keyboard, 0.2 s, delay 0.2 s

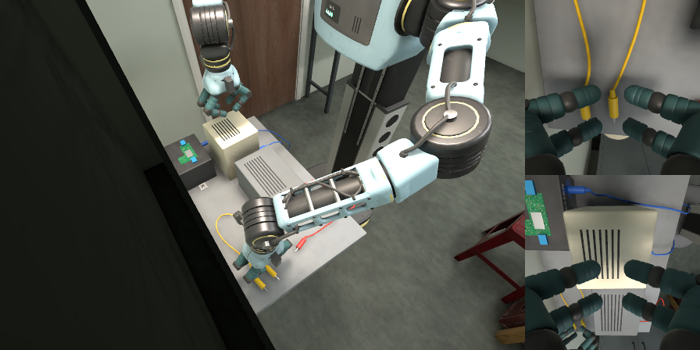R -113 459 548, 0 100 0, 82 0 57, 19, tips 18 -17 109, 19 17 109, -19 17 109, -19 -17 109. L -25 627 207, -3 100 4, 76 0 65, 18, tips 19 17 109, 19 -17 109, -19 -17 109, -19 18 109. Base. Camera 662, -3 81 59, 100 4 0

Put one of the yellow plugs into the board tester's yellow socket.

R> x1 L> x1
